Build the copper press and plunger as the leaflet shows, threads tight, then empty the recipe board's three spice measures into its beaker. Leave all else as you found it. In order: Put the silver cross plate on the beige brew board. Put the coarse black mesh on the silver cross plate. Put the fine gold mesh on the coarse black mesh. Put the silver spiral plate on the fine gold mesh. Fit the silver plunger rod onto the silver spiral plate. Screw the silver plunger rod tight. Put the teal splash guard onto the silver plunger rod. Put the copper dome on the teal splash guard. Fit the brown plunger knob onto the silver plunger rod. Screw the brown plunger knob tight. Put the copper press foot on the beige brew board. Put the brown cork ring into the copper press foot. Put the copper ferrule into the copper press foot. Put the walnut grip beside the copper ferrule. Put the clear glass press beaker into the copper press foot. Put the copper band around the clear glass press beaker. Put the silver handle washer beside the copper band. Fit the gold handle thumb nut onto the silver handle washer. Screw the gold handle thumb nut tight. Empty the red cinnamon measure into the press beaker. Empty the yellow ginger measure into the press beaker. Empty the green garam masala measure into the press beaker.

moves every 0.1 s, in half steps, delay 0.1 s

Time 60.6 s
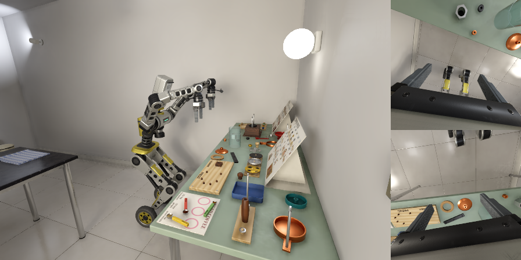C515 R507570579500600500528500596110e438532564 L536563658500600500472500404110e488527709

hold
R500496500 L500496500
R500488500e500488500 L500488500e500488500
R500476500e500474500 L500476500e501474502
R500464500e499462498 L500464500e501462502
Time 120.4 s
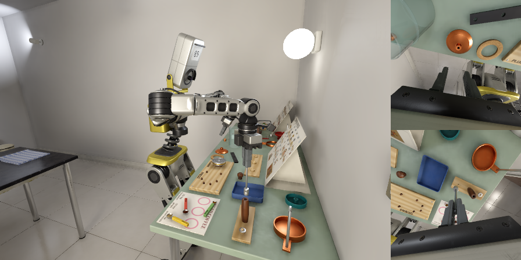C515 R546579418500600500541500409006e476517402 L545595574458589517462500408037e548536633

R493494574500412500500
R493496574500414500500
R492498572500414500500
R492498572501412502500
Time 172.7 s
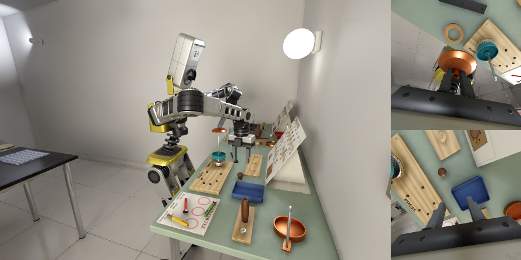C515 R552595455500600501579500439050e499519412 L536569535455589499503501400019e567517605

R500500500 L487476445498482501500
L496512478
L500526496
L502520499500500500500
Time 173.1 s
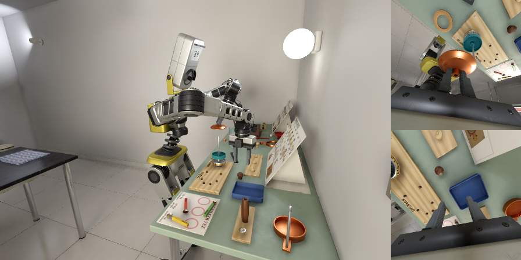C515 R552595455500600500579500439050e499519412 L534566525455589494513500401019e569516599

hold
hold
hold
hold
hold
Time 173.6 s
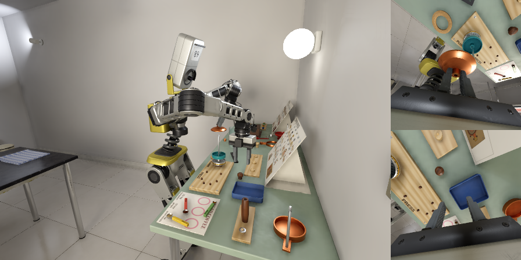C515 R552595455500600500579500439050e499519412 L534568525455589494513500401019e569516599

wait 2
L496502480
L494502457
L492502447
L493504449
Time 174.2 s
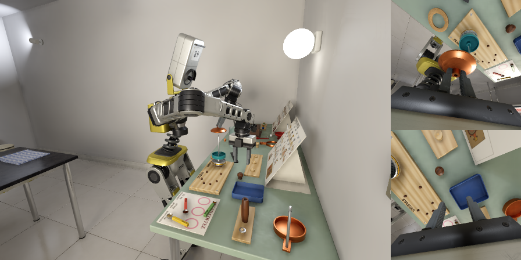C515 R552595455500600500579500439050e499519412 L533568518455589495513501401019e571515591

L494508457e507490457
L496510467
L497506482
hold
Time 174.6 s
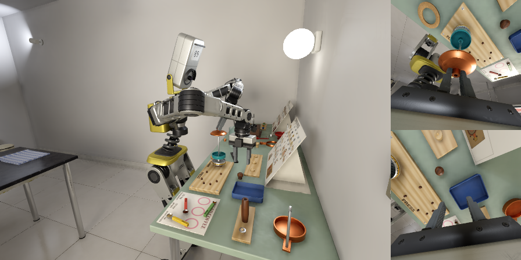C515 R552595455500600500579500439050e499519412 L532570511455589494513500401019e572514584

hold
L500500500
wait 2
L500502500500502500500
L500506500
L500510500
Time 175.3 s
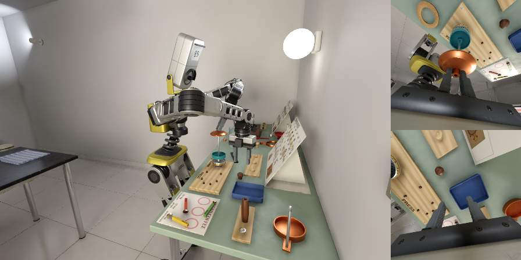C515 R552595455500600500579500439050e499519412 L532571510455589494513500401019e573514583

L500514500
L500516500
L500514500
hold
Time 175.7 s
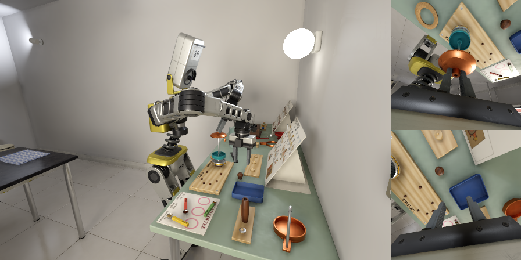C515 R552595455500600500579500439050e499519412 L532574510455589494513500401019e573516583

hold
hold
L500522500
L500548500
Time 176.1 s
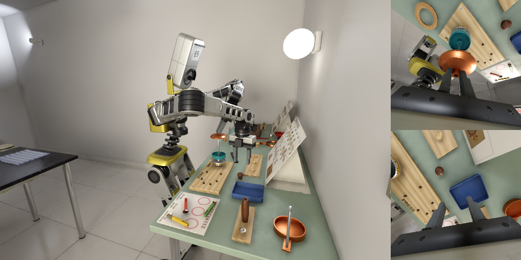C515 R552595455500600500579500439050e499519412 L532574510455589494513500401019e573517583

L500570500
L500580500
L500580500e508534488
L500574500e506526489
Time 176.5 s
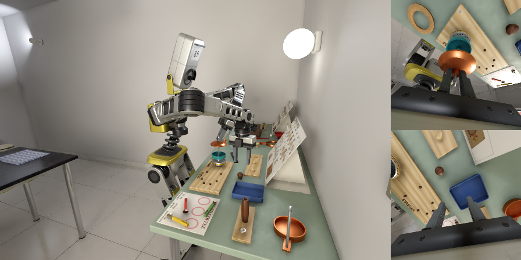C515 R552595455500600500579500439050e499519412 L532590510455589495512500401019e576525580

L502552499
L502530499
L500516500
L500510500
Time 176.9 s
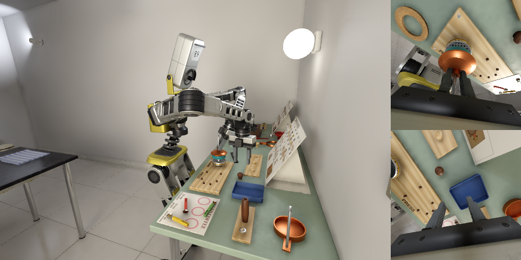C515 R552595455500600500579500439050e499519412 L532600510455589494513500401019e576528579

hold
hold
L500504500500500500513
hold
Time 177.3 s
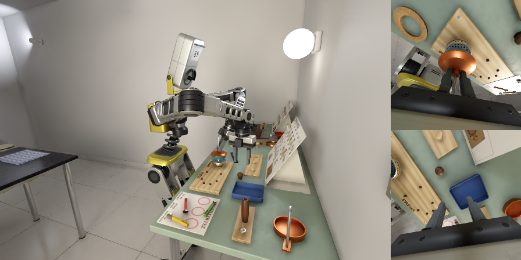C515 R552595455500600500579500439050e499519412 L532600510455589494513500401020e576528579

hold
hold
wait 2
L500494500
L498484501
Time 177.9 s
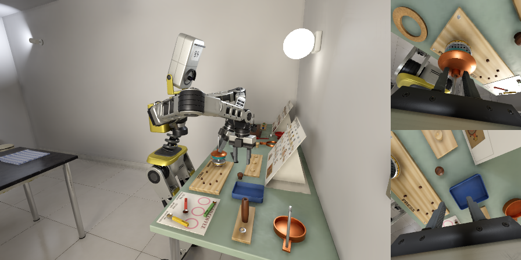C515 R552595455500600500579500439050e499519412 L532601510455589494513500401032e576528579

L498464501
L501440502
L502424499
L500416500
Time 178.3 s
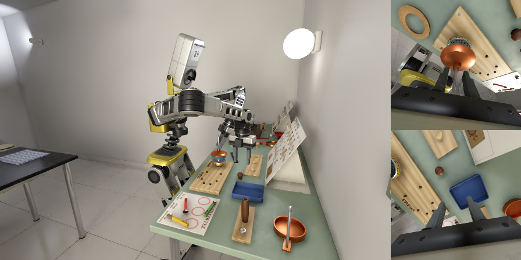C515 R552595455500600500579500439050e499519412 L532591510455589494513500401032e575523581

L500418500500500500500e489458511
L500430500e489460511
L500448500
L500464500
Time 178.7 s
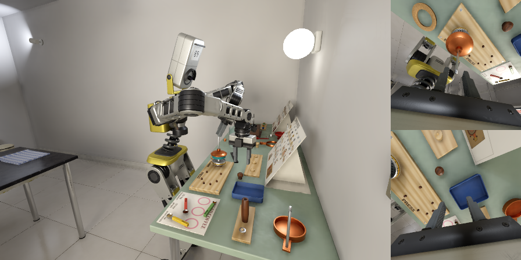C515 R552595455500600500579500439050e499519412 L532575510455589494513500401032e573516583

L499480498
L500492500
hold
L500500500
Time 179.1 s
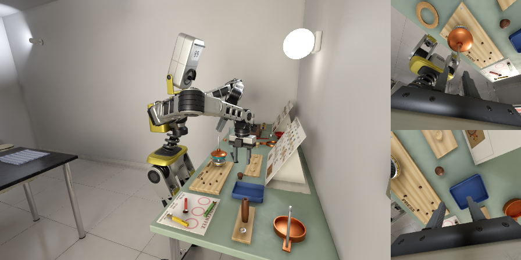C515 R552595455500600500579500439050e499519412 L532571510455589494513500401032e573515584

hold
R501506513 L511502511
R505516535 L530502533
R508526559 L551500559
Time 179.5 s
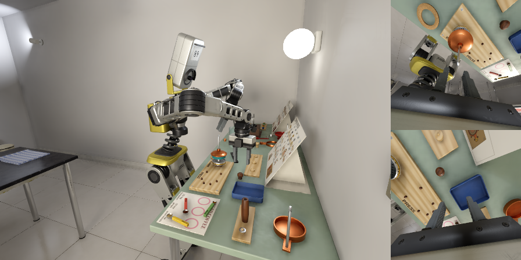C515 R552597458500600500579500439050e501519413 L535571513455589494513500401032e572516587

R511534577 L565500578
R511538577502500499500 L572502585e476520591
R510540563 L575502587e471518585
R506540543 L572512584e471524574
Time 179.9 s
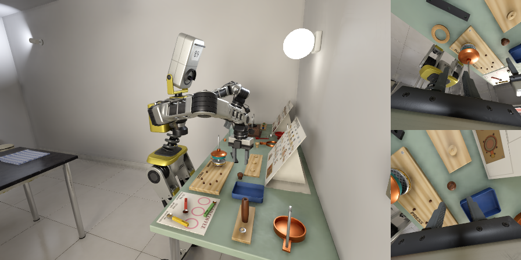C515 R555605473500600500579500439050e512523422 L549571531455589494513499401032e568520606

R502534521 L570532580e473530562
R500524506 L564554574e477534550
R500516500 L555572564e482536537
R499510498 L547578553e487530527
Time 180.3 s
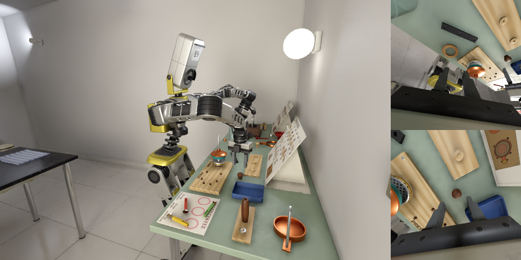C515 R555610476500600500579500439050e515526424 L563582547455589494513500401032e562528617

L538572543
L527554530
R500500500 L517536521
L509520512
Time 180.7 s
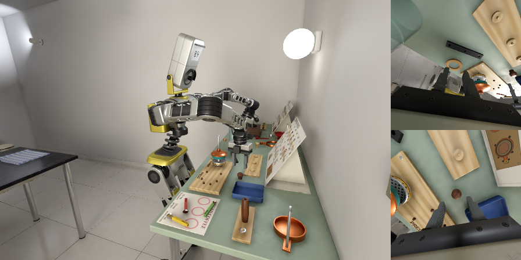C515 R555611476500600500579500439050e515526423 L569594554455589494513500401032e561532620

L506508504
hold
L500500500
hold
R502512499
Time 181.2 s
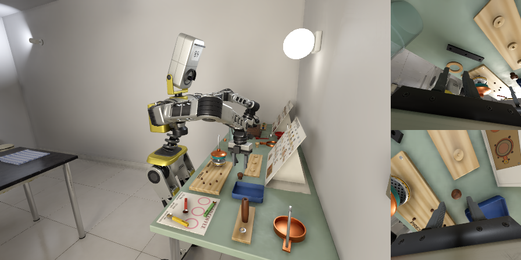C515 R555611476500600500579500439050e515526424 L569595554455589494513500401032e561532620

R504532500500498500500e510512509
R504546500
R503550501
R500546500
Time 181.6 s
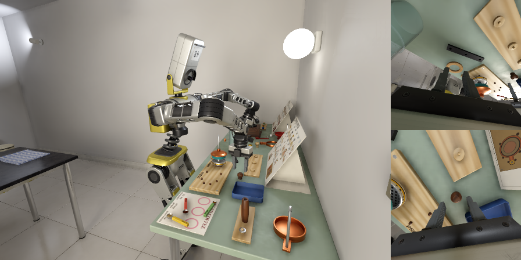C515 R555618476500600500580500440050e517530425 L569595554455589494513500401032e561532620

R500538500
R499526498
hold
hold
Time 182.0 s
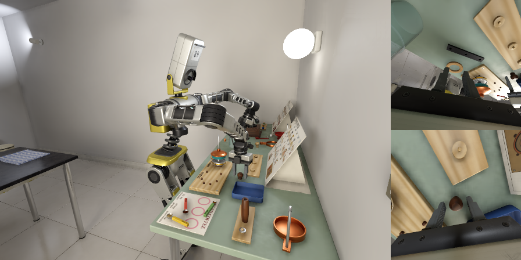C515 R555625476500600500580500440050e518534426 L569595554455589494513500401032e561532620

hold
R500500500500500500460
R500500500500500500460
R500500500500500500467
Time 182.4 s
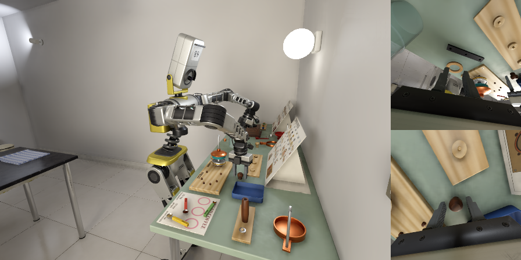C515 R555625476500600500580500440028e518534426 L569595554455589494513500401032e561532620

hold
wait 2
R500476500
R501450502
R500428504500492500500
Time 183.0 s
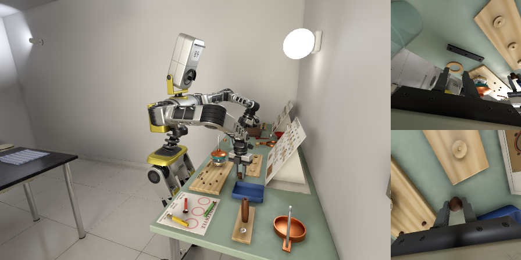C515 R555622476500600500580500440028e517531425 L569595554455589494513500401032e561532620

R497420508498480501500
R491422516498456501500
R484432526500434500500e496464506
R482446531500422500500e498470507
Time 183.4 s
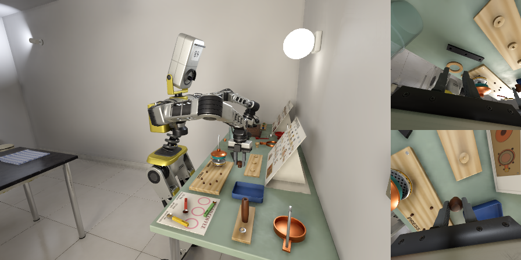C515 R554604479500600500594500467028e515522425 L569595554455589494513500401032e561532620

R483456533501418502500e502478510
R482460531501418502500
R485460532500418500500
R483460533500418500500
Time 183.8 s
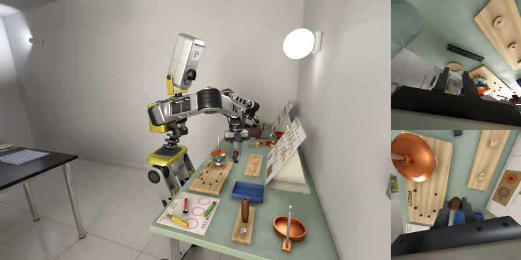C515 R550596485500600500598500519028e515518426 L569595554455589494513500401032e561532620

R483462533498418501500
R484462530500418500500
R482460531501418502500
R482460531501418502500e507484517
